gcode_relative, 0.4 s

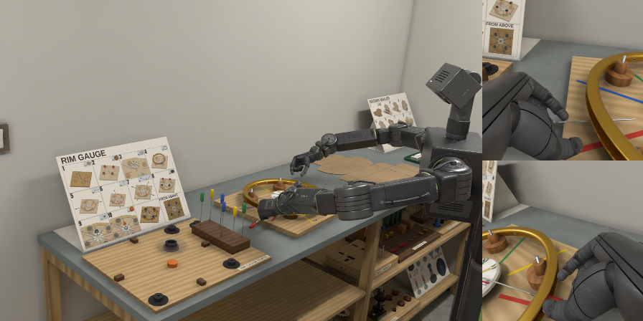R 572 -336 85, 4 76 -64, 100 -5 1, 15, tips 12 20 104, 12 59 106, 6 36 62, -8 34 55, -18 32 49. L 610 38 53, 2 -68 -73, -100 0 -4, 13, tips 13 -21 105, 13 -58 105, 6 -36 62, -8 -33 56, -18 -33 50. Base. Camera 325 1698 787, 22 -92 -31, -97 -25 7

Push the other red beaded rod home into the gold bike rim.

T1 G91 G1 X-33.1 Y29.6 Z45.1 A-13.0 B-1.2 C5.6 S15.0
T2 G91 G1 X18.0 Y10.8 Z-2.4 A11.7 B-0.9 C-8.0 S12.8
